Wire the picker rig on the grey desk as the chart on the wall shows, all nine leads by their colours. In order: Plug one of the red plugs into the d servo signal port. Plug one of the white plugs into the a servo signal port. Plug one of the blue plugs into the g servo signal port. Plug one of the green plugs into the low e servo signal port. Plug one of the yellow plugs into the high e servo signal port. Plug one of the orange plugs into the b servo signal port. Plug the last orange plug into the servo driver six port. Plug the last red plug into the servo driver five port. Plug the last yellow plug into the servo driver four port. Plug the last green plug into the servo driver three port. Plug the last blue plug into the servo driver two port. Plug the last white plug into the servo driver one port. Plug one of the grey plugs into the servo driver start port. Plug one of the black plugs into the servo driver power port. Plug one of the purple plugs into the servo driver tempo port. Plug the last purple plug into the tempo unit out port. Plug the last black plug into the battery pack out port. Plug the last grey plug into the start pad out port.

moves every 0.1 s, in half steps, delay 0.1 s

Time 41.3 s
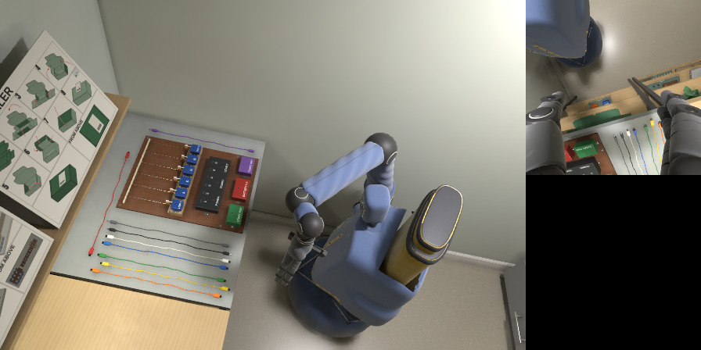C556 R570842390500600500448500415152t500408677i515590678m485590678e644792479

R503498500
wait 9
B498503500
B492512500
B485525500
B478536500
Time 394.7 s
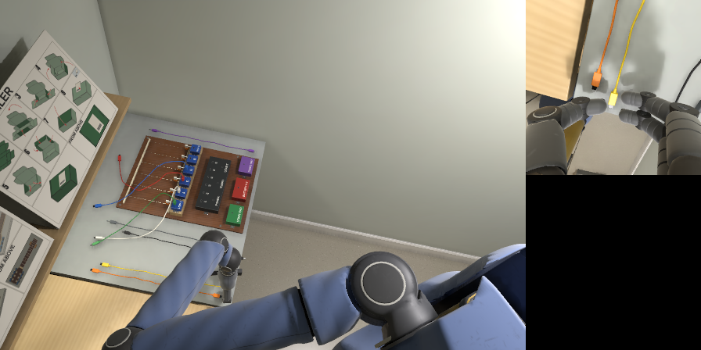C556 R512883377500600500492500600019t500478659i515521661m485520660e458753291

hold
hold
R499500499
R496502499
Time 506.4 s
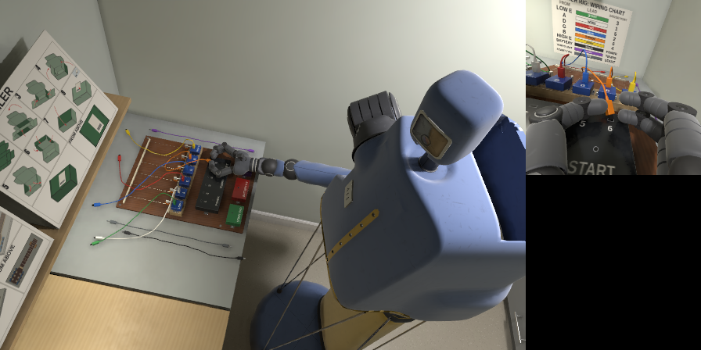C556 R488873513402513518516484597016t500480659i515518660m485518660e669826457

R506496497t500498500i500502500m500502500
R510494495
R514492497
R514492497500498497500
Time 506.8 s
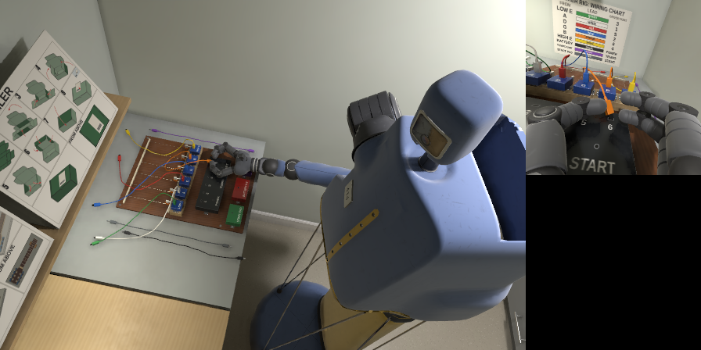C556 R489872512402513518516484597019t500478659i515520660m485520660e671825457

R506490497502490483500
R496488499504480466500
R486488498505470450500e491470619
R484492499506466443500e465486606
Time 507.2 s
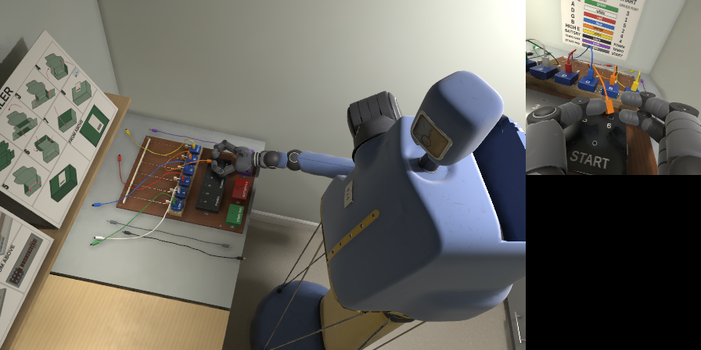C556 R489871512406533506499480598019t500478659i515520660m485520660e673820472

R490492499506478462500e464496568
R497494497502490483500e483496533
hold
hold
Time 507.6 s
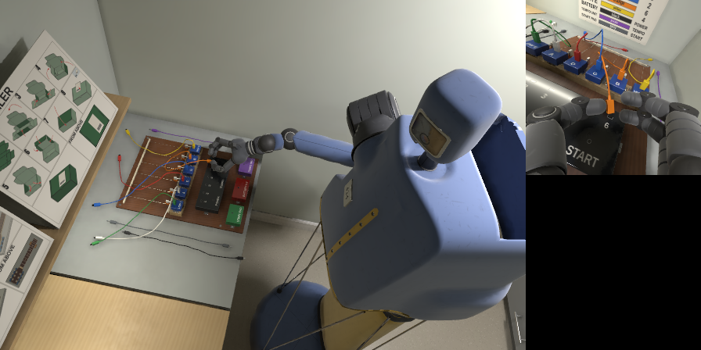C556 R488871511413549498486479597019t500478659i515520660m485520660e668819480

R500498500
Re489516476
Re481534444
Re473540432
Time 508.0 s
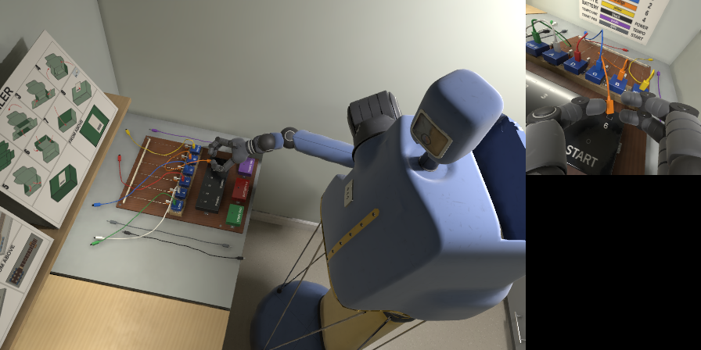C556 R488871512413549498486479597019t500478659i515520660m485520660e666823474

Re468538432
R500498497e465536432
Re462534435
Re458532437
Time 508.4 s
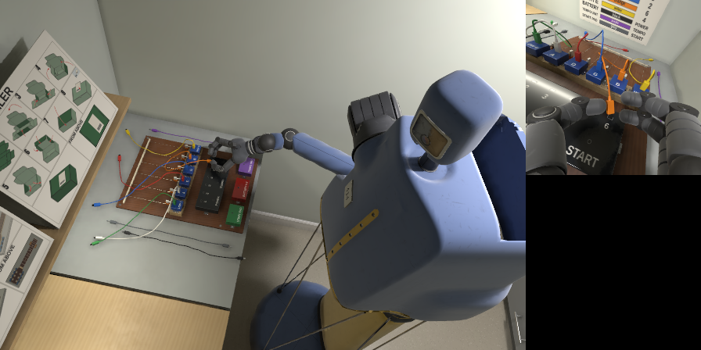C556 R488871512413549498486479597019t500478659i515520660m485520660e659831459

Re455530440
Re452528440
Re450526443
Re447524446
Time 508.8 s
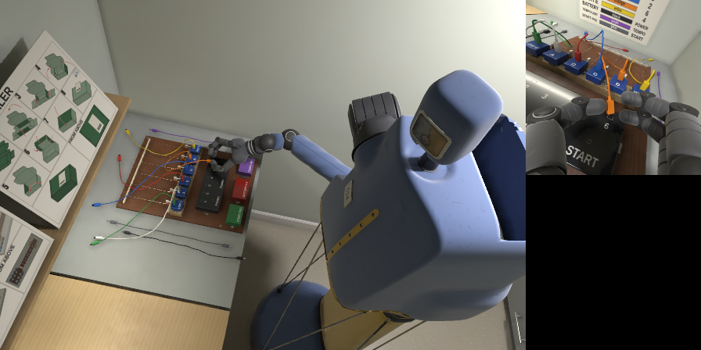C556 R488871512413549498486479597019t500478659i515520660m485520660e650837445

R500498497e459518462
hold
hold
R494496497502490483500e478504545
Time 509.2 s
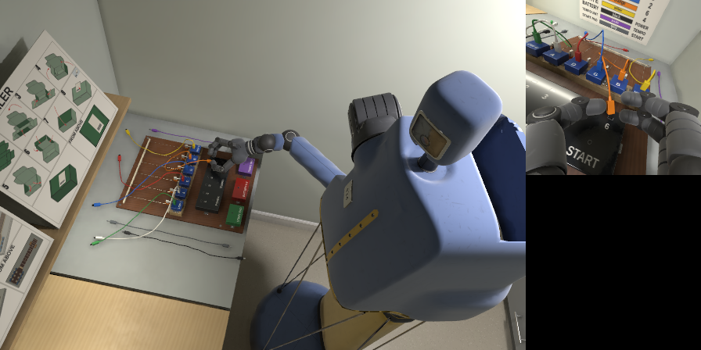C556 R488871512413549498486479597019t500478659i515520660m485520660e645839440

R490494496503482467500
R487494499504476460500
R489498500505476459500
R490496499504478460500
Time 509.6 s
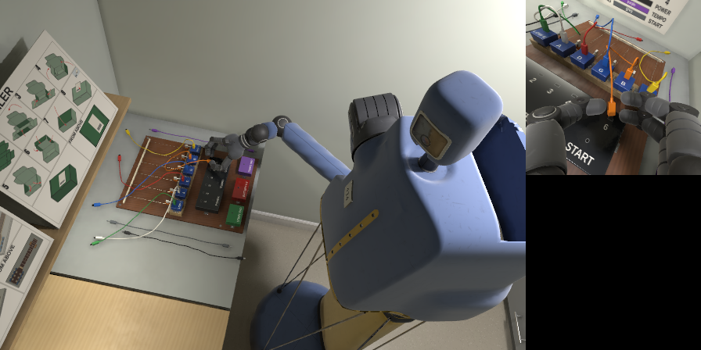C556 R486871511429570489467482593019t500478659i515520660m485520660e638837464

R493494499502482469500
R497496497501488479500e470470606
R501498496501494487500
hold
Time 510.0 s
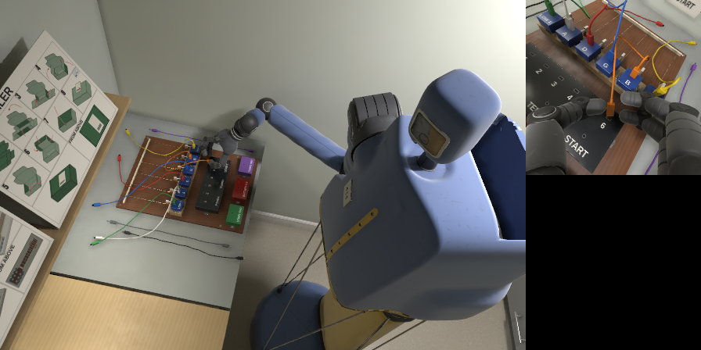C556 R485871511442580484457486589019t500478659i515520660m485520660e632832484

hold
R501496499500498500500
hold
R503500500502494507500e523490513
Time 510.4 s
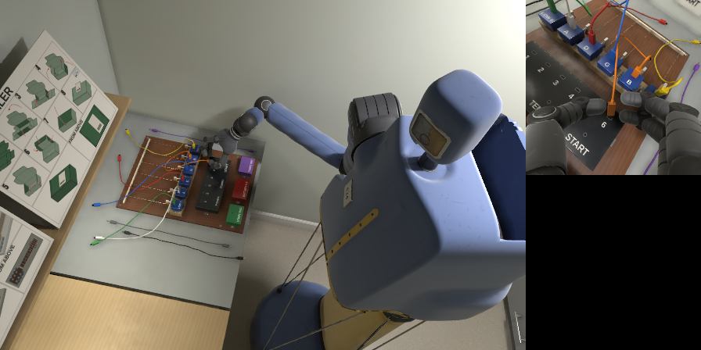C556 R485871511443581484456487589019t500478659i515520660m485520660e632832485

R506502497505490513500e545480519
R508504497505488515500
R507502495505488515500
R503504494503492511500
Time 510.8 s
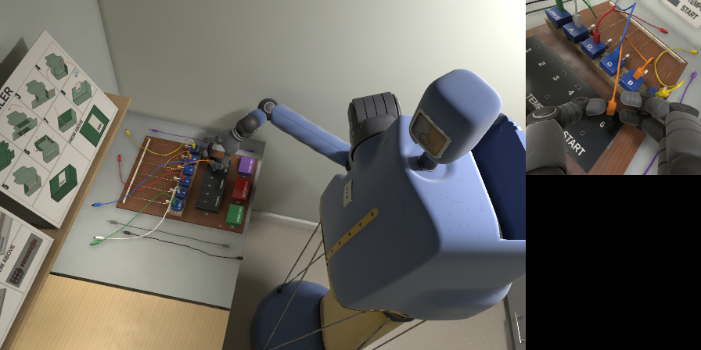C556 R486873511437576481450480584019t500478659i515520660m485520660e639830486

R498506496
R497508497
R497508497
R497506497
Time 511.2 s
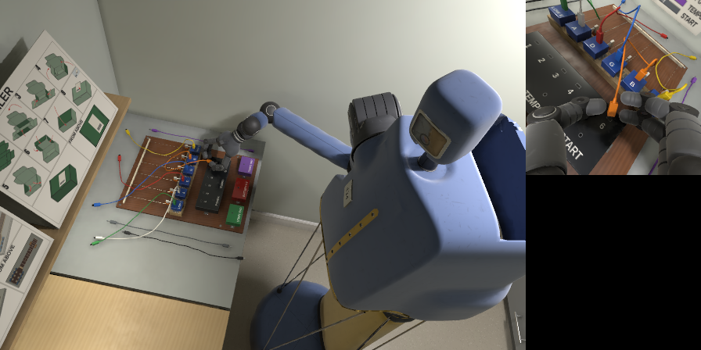C556 R485874510436574481450478584019t500478659i515520660m485520660e640830484

R497504497
hold
hold
hold
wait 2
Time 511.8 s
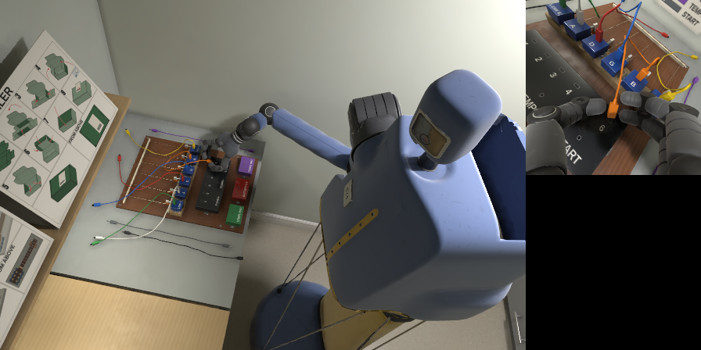C556 R485875510436574481450478584019t500478659i515520660m485520660e639831484

hold
R501496499
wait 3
R503498500
Rt500505500i500496500m500496500
Rt500506500i500495500m500495500
R501498499i500495500m500495500
Rt500504500i500495500m500495500
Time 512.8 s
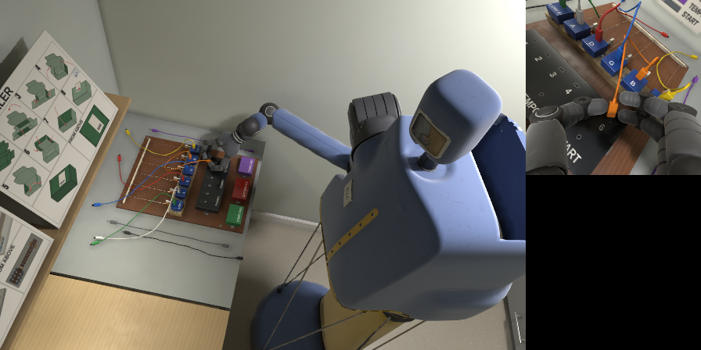C556 R485875510436574481450478584011t500483659i515516660m485517660e639831484

Rt500503500i500495500m500495500
Rt500499500i500499500m500499500
Rt500502498i500498498m500497498
Rt500504497i500496498m500496498
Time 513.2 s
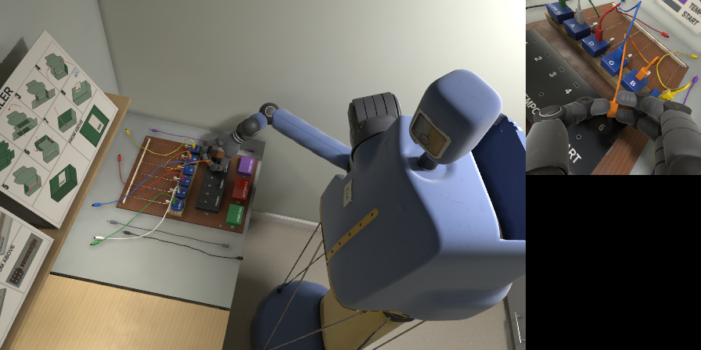C556 R485875510436574481450478584008t500483659i515513661m485514661e639831484

Rt500506497i500495498m500495498
hold
hold
hold
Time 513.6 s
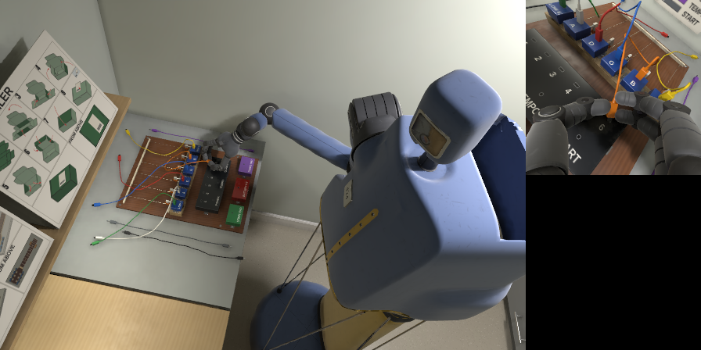C556 R485875510436574481450478584005t500485658i515512660m485513660e639831484

hold
R501494499
R500492497
R498488496
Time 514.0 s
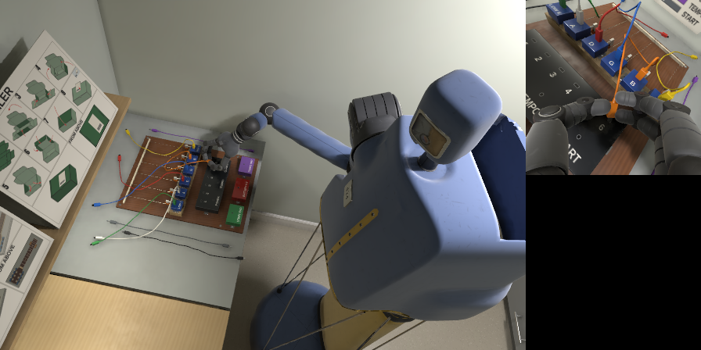C556 R485875510436574481450478584005t500485658i515512660m485513660e639831484

R498484496
R498484496
R498486496
hold
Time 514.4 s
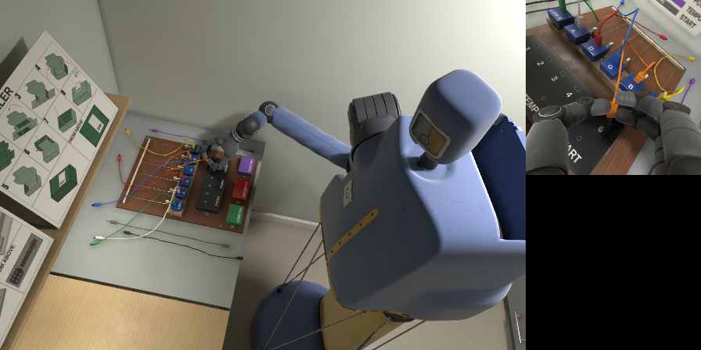C556 R484872510436574481450478584005t500485658i515512660m485513660e639830485

hold
R501496499
hold
R501496499500502503500
R503494497501512514500
R506492497500524527500e548522392
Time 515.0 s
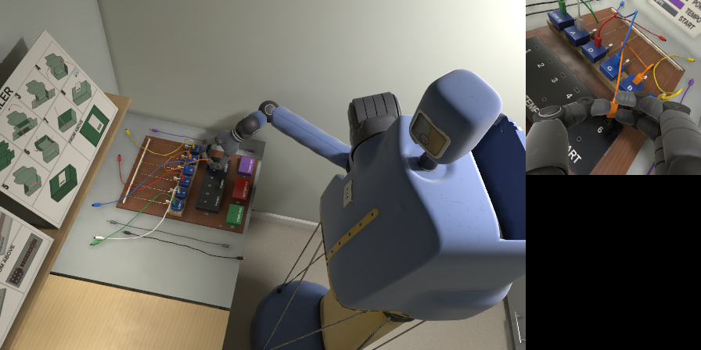C556 R484872510434573482451477584005t500485658i515512660m485513660e640832481

R510492498497534538500e579512377
R513492501497538541500e590496390
R511494502500526530500e562492430
Re526496466
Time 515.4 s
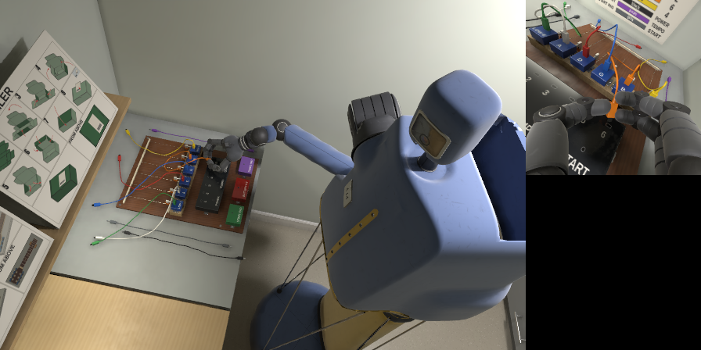C556 R485870510417555497477471593005t500485658i515512660m485513660e655832461

R500500503502504504500
R500500500
hold
hold
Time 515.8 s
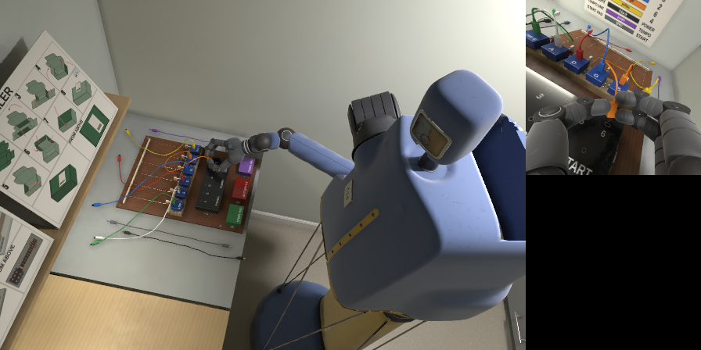C556 R485870511415552499481470593005t500485658i515512660m485513660e656832459

hold
Re508494518
Re520482543
Re528472561
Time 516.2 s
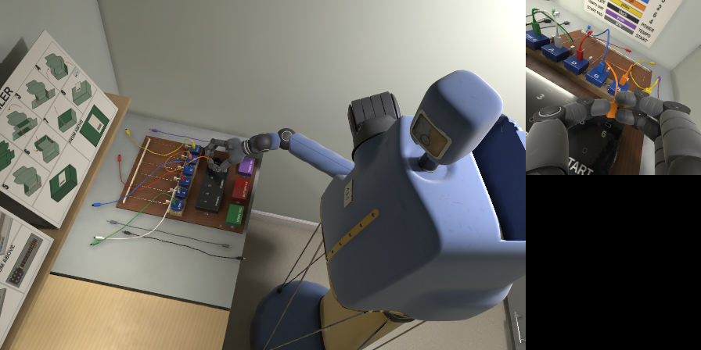C556 R485870511415552500481470593005t500485658i515512660m485513660e658831463

Re528468567
R501498499e527466568
Re524466568
Re521464569
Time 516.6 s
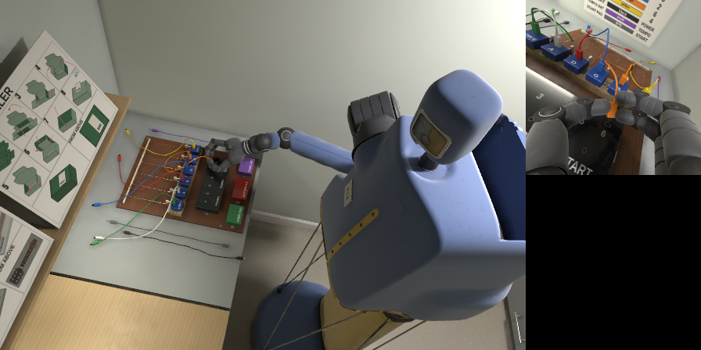C556 R485870511415552500481470593005t500485658i515512660m485513660e664824477

Re517464567
Re514462567
Re511462567
R501498499e506472546
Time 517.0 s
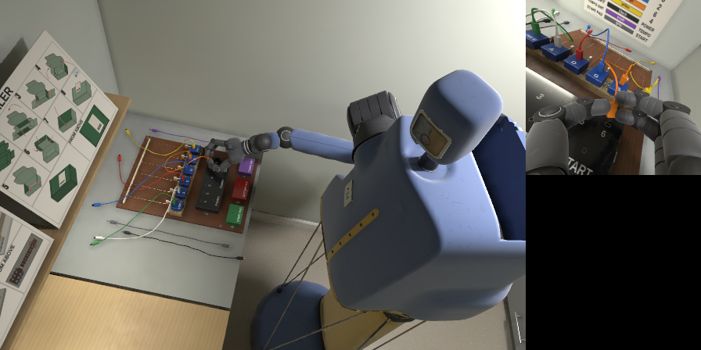C556 R485870511415552499481470593005t500485658i515512660m485513660e666818487

Re502488518
hold
hold
hold
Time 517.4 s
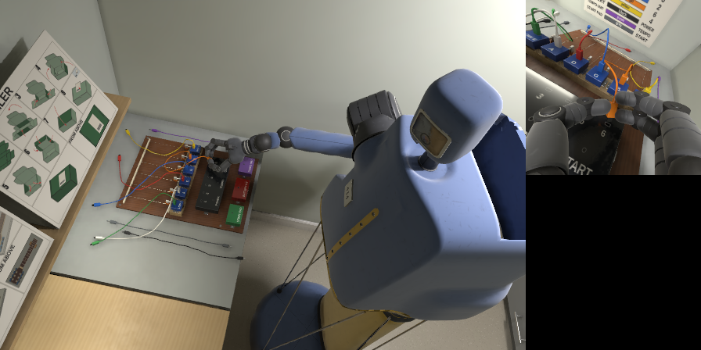C556 R485870511415552499481470593005t500485658i515512660m485513660e667814493

hold
R503496500499518518500e522502474
R504494501497534538500e535508445
R510496501498542547500e528516431
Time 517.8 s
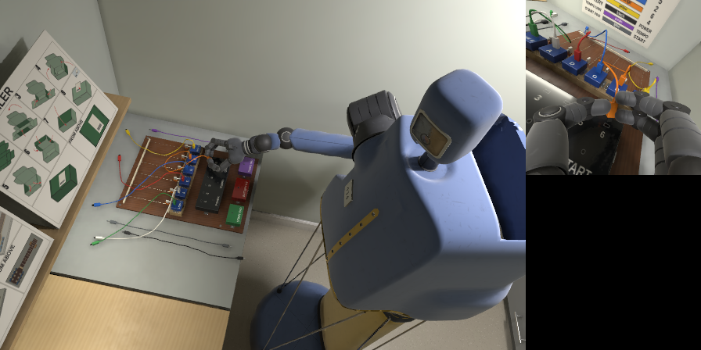C556 R485870511411545506491470595005t500485658i515512660m485513661e671815488

R511496502500544547500e507528428
R510502504500538541500e491540413
R504504501500530533500e480548397
R500504500501522523500
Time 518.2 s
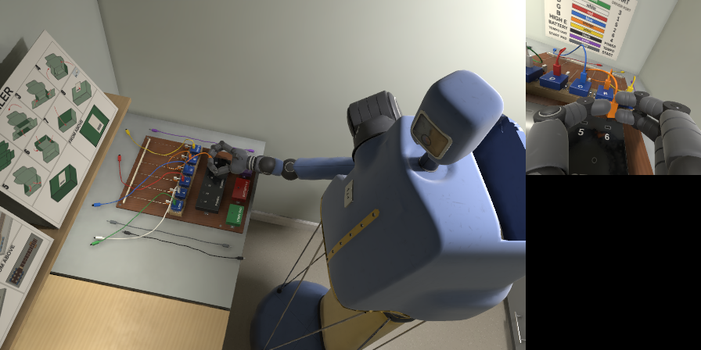C556 R487869513406518530525473593005t500485658i515512660m485513661e671821471

R501504499501514514500e481532426
R501500499499508507500
hold
hold
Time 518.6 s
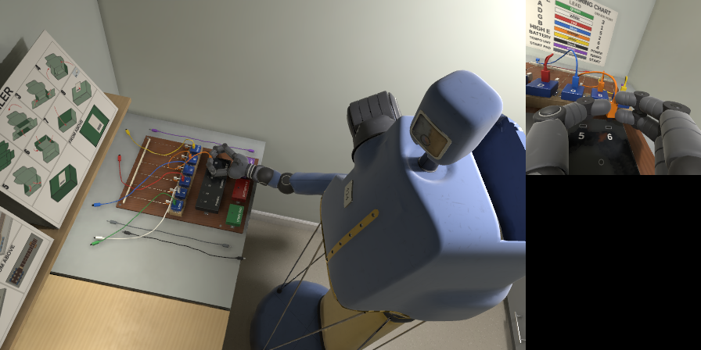C556 R487870513408510538535477591005t500485658i515512660m485513661e669826461

hold
hold
hold
R497498497
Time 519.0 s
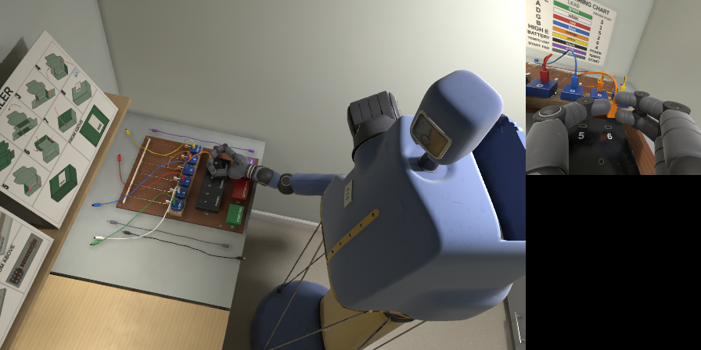C556 R487870513408510539536477590005t500485658i515512660m485513661e669826461

hold
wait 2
R501498499
R504502498
R504506498
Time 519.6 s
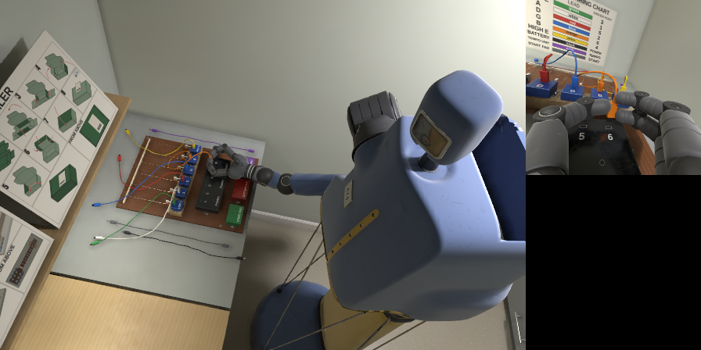C556 R487870513408510539536477590005t500485658i515512660m485513661e669826460

R501506499
R500504500
R500504500
R500504497
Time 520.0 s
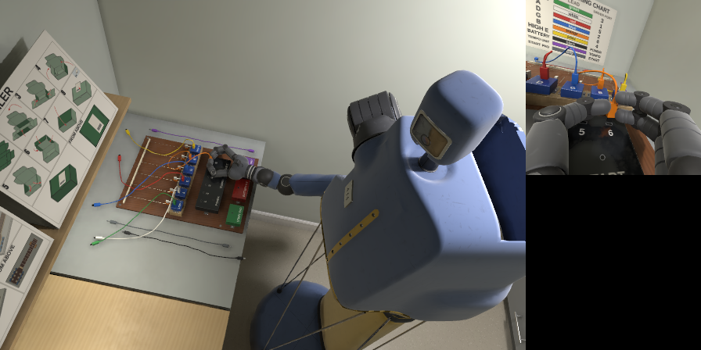C556 R487872513408510539536477590005t500485658i515512660m485513661e668826460

R500502497
R500502497
R500502500
R501502499
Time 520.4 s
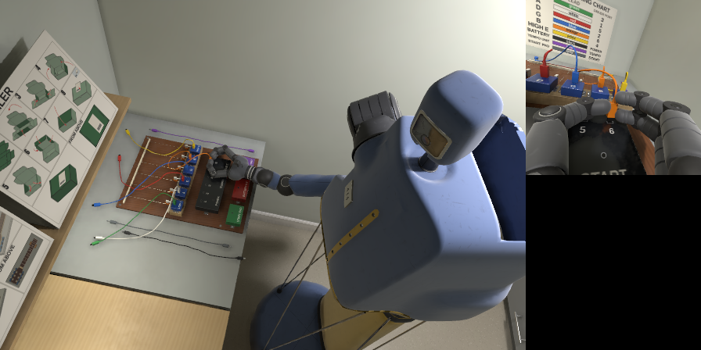C556 R487872513408510539536477590005t500485658i515512660m485513661e668826460

R501498499
hold
hold
hold
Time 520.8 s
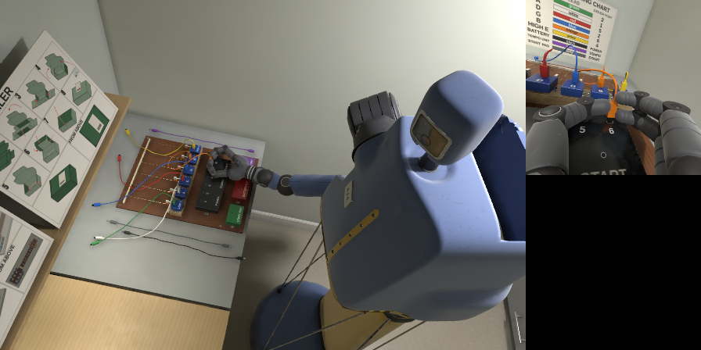C556 R487872513408510539536477590005t500485658i515512660m485513661e668826460

hold
hold
R501498499i500496498m500495497
Rt500505497i500495497m500494497
R501498499
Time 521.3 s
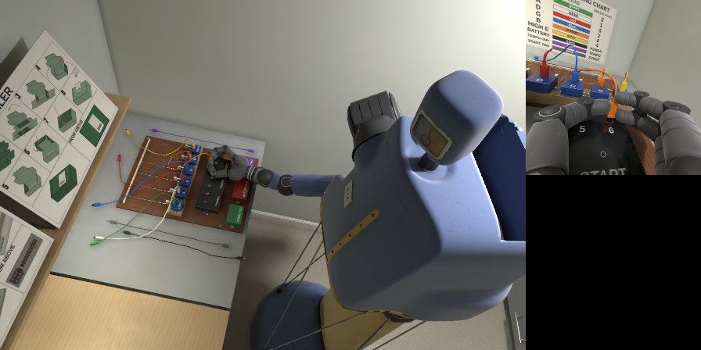C556 R487872513408510539536477590005t500485658i515512660m485513661e668826460

R503498500
R504498498t500505498
hold
hold
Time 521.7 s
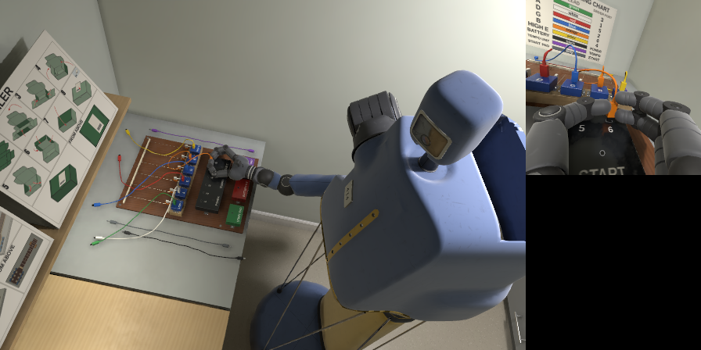C556 R488872513408510539536477590005t500485658i515512660m485513660e669826460

R501500496
hold
hold
hold
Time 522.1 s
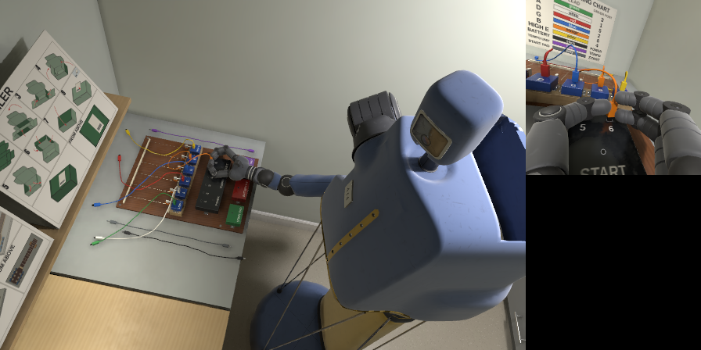C556 R488872513408510539536477590005t500485658i515512660m485513660e669826460

R501502499
hold
R501502499
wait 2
R501502499499504501500t500506497m500494497
R501500499496508502500i500494497
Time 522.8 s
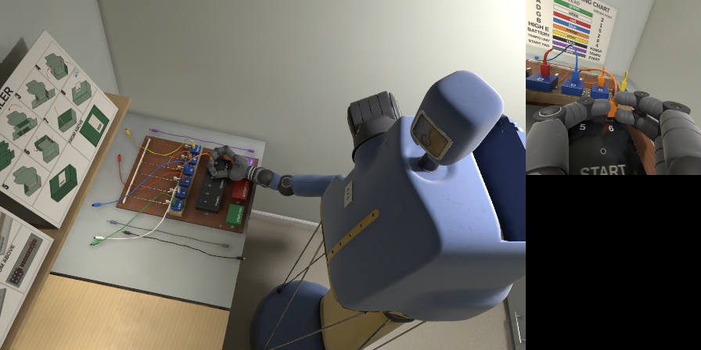C556 R488873513409509540537477590005t500485658i515512660m485513660e668826459

R501500499494510500500
R503500500494510500500
R501502501496508502500
R501502501496504502500
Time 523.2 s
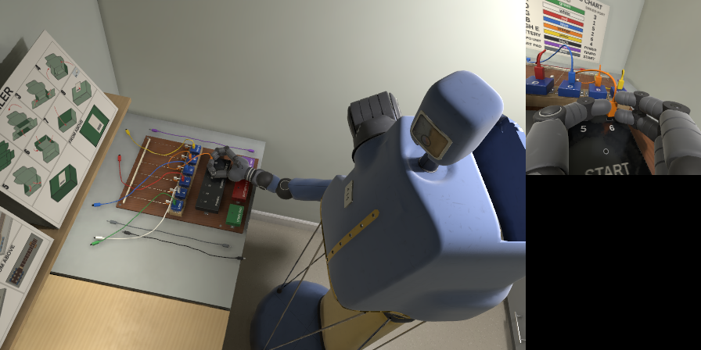C556 R488873514411510545543481588004t500485658i515511660m485513660e667828453

hold
R503504500500498500500
R501504501500500500500
R501504501500502500500
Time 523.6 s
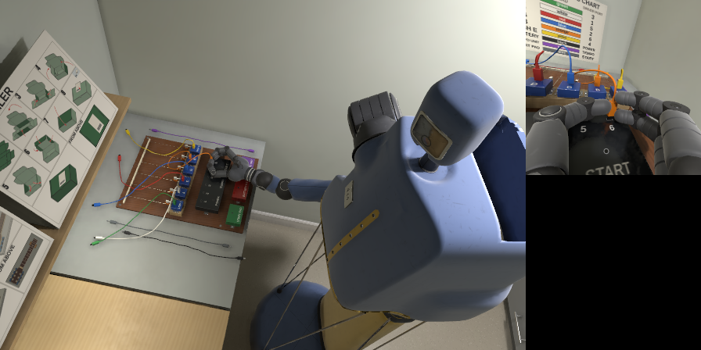C556 R488873514411511545542482589004t500485658i515512660m485512660e667828453

R500504500
hold
hold
R501502499
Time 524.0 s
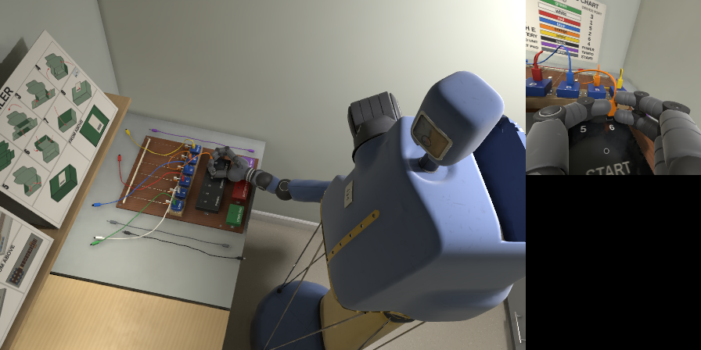C556 R488873514412511546543483588004t500485658i515512660m485512660e667828452

R501498499500502500500
R499496499501506499500
R497494497503512500500
R496492496506516500500
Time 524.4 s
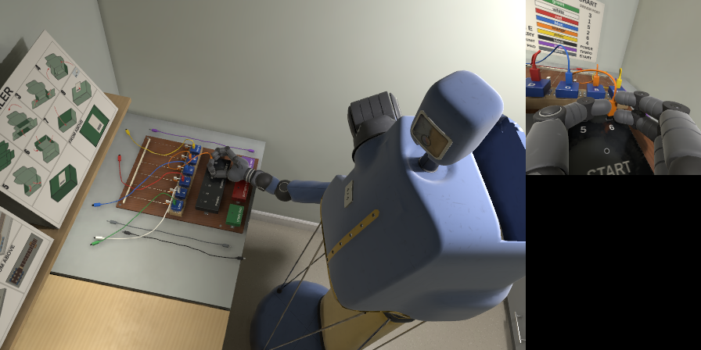C556 R489872514414511549547482586003t500486658i515511660m485512660e665830448

R494490495506518500500
R496492496503516500500
R497494497500512500500
hold
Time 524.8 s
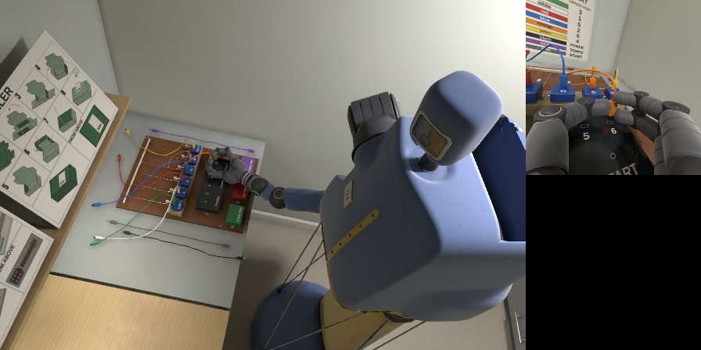C556 R488871514420510559556480580003t500486658i515511660m485512660e660833439

hold
hold
hold
R503492494500498489500
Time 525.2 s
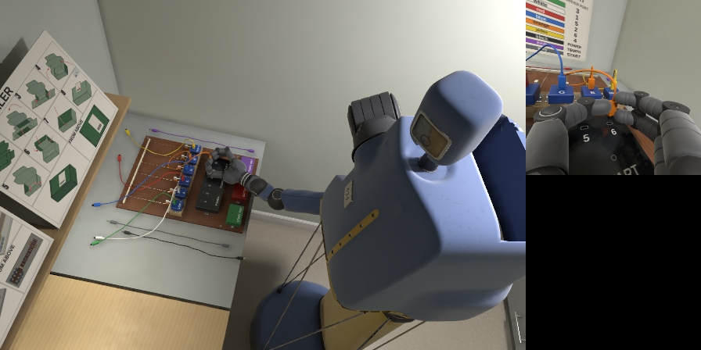C556 R488871514420510559557480580003t500486658i515511660m485512660e660833438

R507486490500494476500m500496498
R509484484499492463500t500505498m500497499
R511488480498490455500t500504498i500495496e523486546
R510490477496486448500e513488553
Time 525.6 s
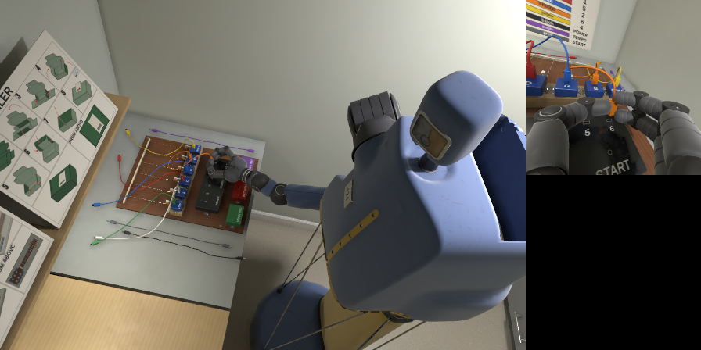C556 R489870511422530555546468583003t500486658i515511660m485513661e664830444

R509492476496486445500i500496497e496496551
R505494477495486444500
R505496477493486442500i500497498
R503498479492488441500
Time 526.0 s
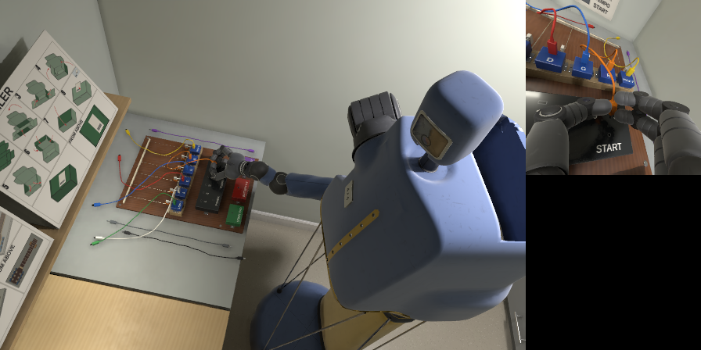C556 R492870506435561546522457587003t500486658i515510659m485513661e661831454

R502500477489490441500
R499502477483492441500
R501506479478496444500
R501508484475502450500
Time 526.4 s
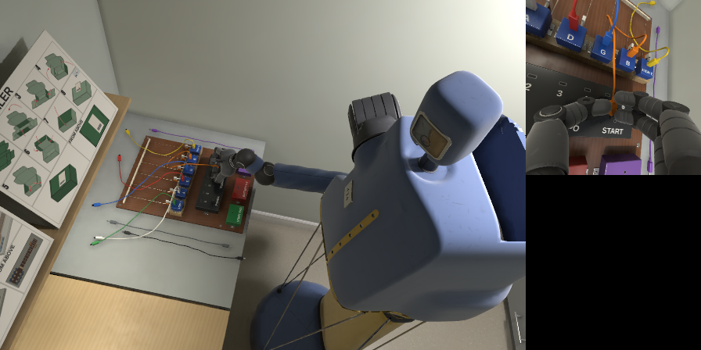C556 R493872501462586535499462592003t500486658i515510659m485513661e644835468

R501508487473506459500
R498506490476508470500
R498506490479508478500
R500502497487506485500
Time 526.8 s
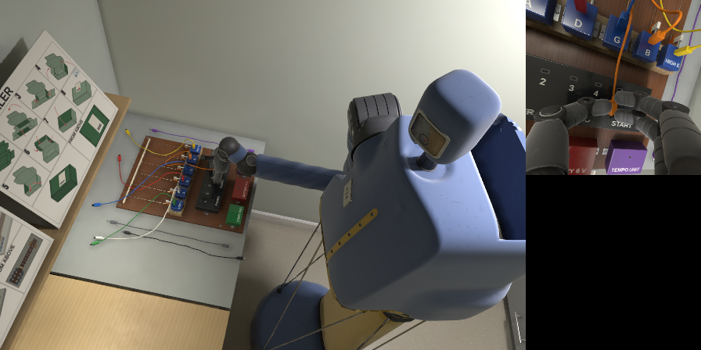C556 R493874499484597521496478598003t500486658i515510659m485513661e627839466

R500504497491504492500
R499504501
R501508499
R501506499
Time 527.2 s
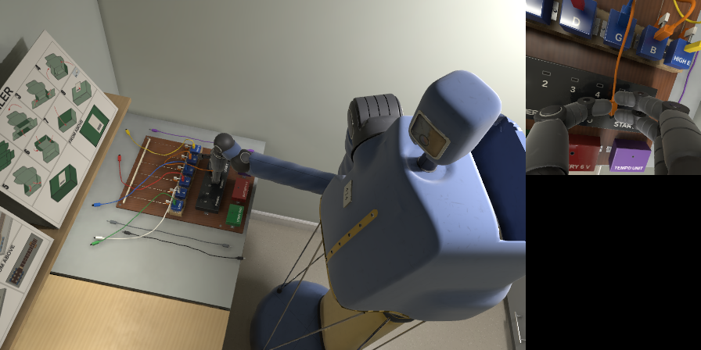C556 R493876499488598517497483598003t500486658i515510659m485513661e624841463

R501504499t500502499i500498499m500497498
Rt500501500i500499500m500499500
Rt500499500i500501500m500501500
Rt500498500i500502500m500503500
